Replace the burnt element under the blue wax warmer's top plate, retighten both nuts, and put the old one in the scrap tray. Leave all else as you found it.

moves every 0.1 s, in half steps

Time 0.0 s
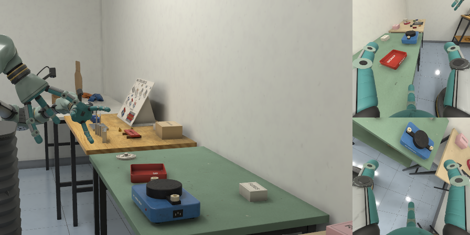C509 R422550558559580510532488406142t500418647i571541647m429541647e369535493 L421573688552522417428458444142t500582647i571459647m429459647e327582759

R497498500 L497498500
B502497500
B507491500
B514481500
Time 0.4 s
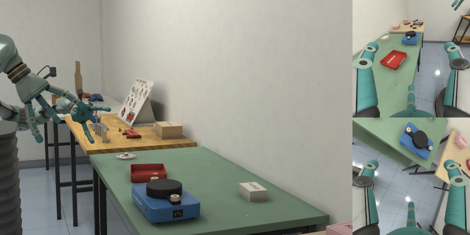C509 R423550557559580510532488406142t500418647i571541647m429541647e370535492 L422573688552521417428458444142t500582647i571459647m429459647e328582758

B522471500
B528462500
B534456500
B537450500
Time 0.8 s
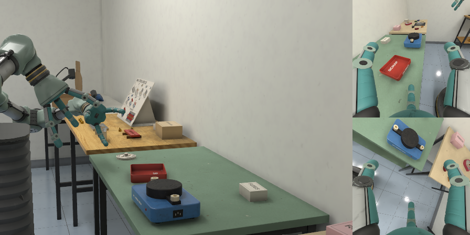C509 R440550545559580510532489406142t500418647i571541647m429541647e385535481 L440573675552522417428458444142t500582647i571459647m429459647e343582747

B540447501
B541446501
B541446500
B539448500
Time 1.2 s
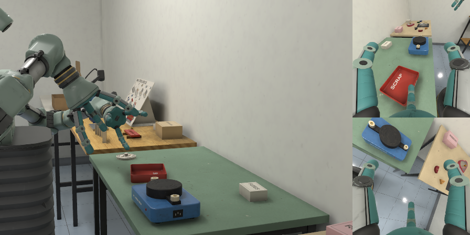C509 R463550528559580510532489406142t500418647i571541647m429541647e408535464 L462573658552522417429458444142t500582647i571459647m429459647e365582731

B536452500
B531458500
B526465500
B520474500
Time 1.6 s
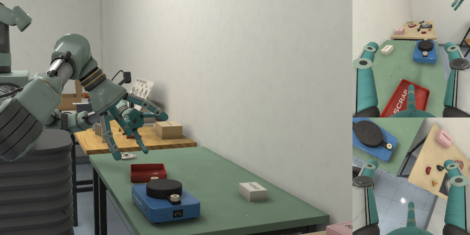C509 R480551515559580510532489406142t500418647i571541647m429541647e426535451 L479573645552522417429458444142t500582647i571459647m429459647e383582717

B513484500
B505493500
hold
hold
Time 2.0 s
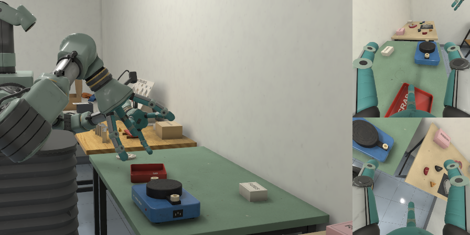C509 R482550514559580510532488406142t500418647i571541647m429541647e430535448 L481573644552522417429458444142t500582647i571459647m429459647e387582714

hold
hold
hold
hold
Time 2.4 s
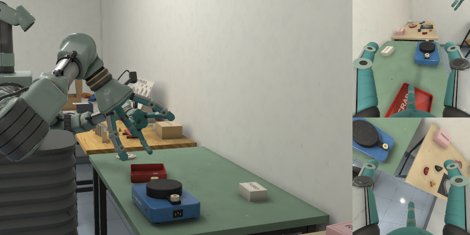C509 R483550513559580510532489406142t500418647i571541647m429541647e430535448 L482573644552522417429458444142t500582647i571459647m429459647e387582714

hold
hold
hold
hold
hold
